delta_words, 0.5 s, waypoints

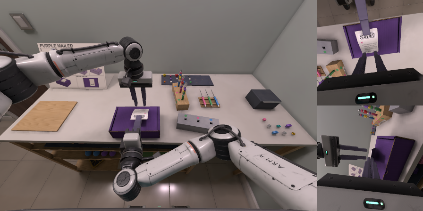R -89 421 298, -3 22 97, 1 98 -22, 0. L -90 409 384, 0 100 2, -100 0 -1, 30. Base. Head 0 48. Camera 1326, 0 74 67, 100 0 0

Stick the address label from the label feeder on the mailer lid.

R down 24 near 6 close 1 L down 35 tipaway 0 B500500500 E499500
